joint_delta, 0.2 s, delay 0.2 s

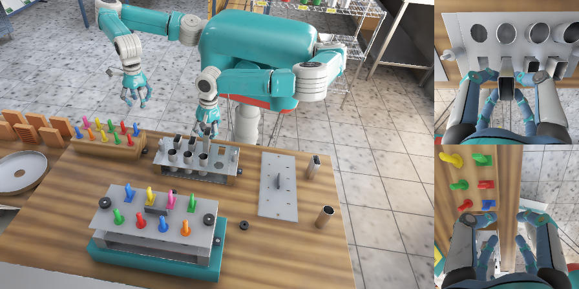R joints 74 88 -63 124 102 -88 -93, 369 -342 185, 0 0 -100, -84 54 0, 46, tips 0 -30 123, 30 0 123, 0 30 123, -30 0 123. L joints 106 17 -86 89 -77 77 58, 379 -59 141, 1 0 -100, 84 -54 1, 30, tips 0 22 121, 22 0 121, 0 -22 122, -22 0 122. Torso joints 412. Camera 1059 209 810, -67 -23 -70, -36 93 5

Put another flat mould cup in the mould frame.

R500500500500500500500501t500500500i500500500m500500500r500500500 L495499495502495495502485t500478487i467500478m500534477r533500478
